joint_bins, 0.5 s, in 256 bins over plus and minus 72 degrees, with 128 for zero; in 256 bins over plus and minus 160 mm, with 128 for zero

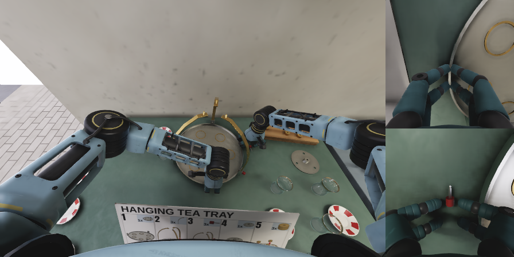R joints 77 43 -111 74 89 -59 -64, 518 -290 -6, 0 0 -100, -11 99 0, 23, tips 19 -20 109, 19 20 109, -19 20 109, -19 -20 109. L joints 75 0 -111 94 72 -71 -82, 312 -76 19, 0 0 -100, 100 -3 0, 0, tips 19 7 130, 19 -6 131, -19 -6 130, -19 8 131. Torso joints 682. Base. Head 0 52. Camera 130 -2 634, 61 0 -79, 0 -100 0

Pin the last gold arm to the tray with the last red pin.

128 128 128 127 128 128 128 33 128 131 128 128 123 128 128 124 128 128 133 128 128 128 128 128 128 128 128 0 128 128 128 128 128 128 128 128 128 128 128 128 128 128 128 128 128 128
